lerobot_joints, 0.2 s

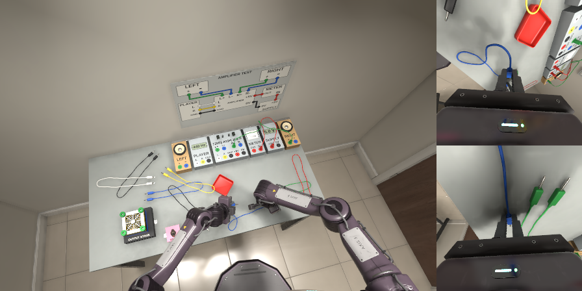R joints 65 -2 -115 48 -72 -23 -138, 495 -105 815, 12 -40 -91, 96 29 0, 11. L joints 21 48 -46 103 -45 -29 -2, 479 123 916, 37 -40 -84, 87 -15 46, 11. Torso joints 872. Base. Camera 213 213 2067, 45 -4 -89, -9 -100 0
{"right_j1.pos": 65.0, "right_j2.pos": -2.4, "right_j3.pos": -115.4, "right_j4.pos": 47.7, "right_j5.pos": -72.1, "right_j6.pos": -23.0, "right_j7.pos": -138.2, "right_grip.pos": 10, "left_j1.pos": 21.0, "left_j2.pos": 47.5, "left_j3.pos": -46.5, "left_j4.pos": 103.4, "left_j5.pos": -44.6, "left_j6.pos": -28.7, "left_j7.pos": -2.0, "left_grip.pos": 10, "t1.pos": 872.5, "forward.pos": 0.0, "left.pos": 0.0, "turn_left.pos": 0.0}

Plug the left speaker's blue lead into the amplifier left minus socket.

{"right_j1.pos": 65.4, "right_j2.pos": -1.8, "right_j3.pos": -115.2, "right_j4.pos": 48.8, "right_j5.pos": -72.4, "right_j6.pos": -23.0, "right_j7.pos": -137.8, "right_grip.pos": 0, "left_j1.pos": 21.6, "left_j2.pos": 47.5, "left_j3.pos": -46.8, "left_j4.pos": 103.4, "left_j5.pos": -45.0, "left_j6.pos": -28.8, "left_j7.pos": -3.0, "left_grip.pos": 0, "t1.pos": 872.4, "forward.pos": -0.1, "left.pos": 0.0, "turn_left.pos": 0.0}
